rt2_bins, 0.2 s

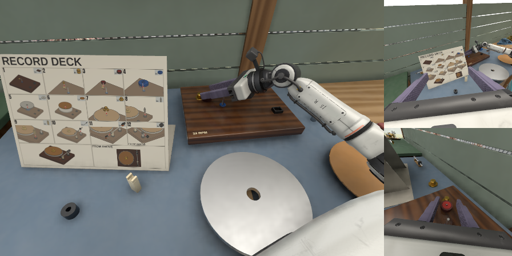R 617 -339 83, 75 44 -49, 50 -86 1, 54. L 328 280 348, 65 -67 -35, -71 -70 3, 128. Base. Head -26 44. Camera 144 -37 431, 65 -32 -69, -44 -90 0

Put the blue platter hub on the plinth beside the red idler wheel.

0 129 107 148 129 129 115 136 128 128 128 128 128 128 0 128 128 128 128 128
